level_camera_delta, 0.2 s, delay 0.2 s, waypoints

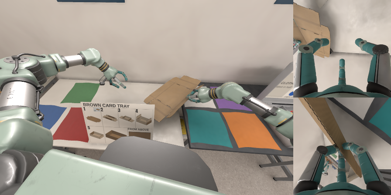R 291 518 433, -47 75 47, -28 38 -88, 0, tips 0 -7 146, 7 5 146, -6 1 146. L -173 478 523, 53 85 0, -85 53 0, 76, tips 0 46 147, 40 -23 147, -40 -23 147. Base. Head 12 50. Camera 1505, 0 77 64, 100 0 0

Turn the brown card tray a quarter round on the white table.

R527504500499471500536t500525482i469477471m531484470 L521516497500500499501t500501499i500501499m500500500 B500500500 E500500
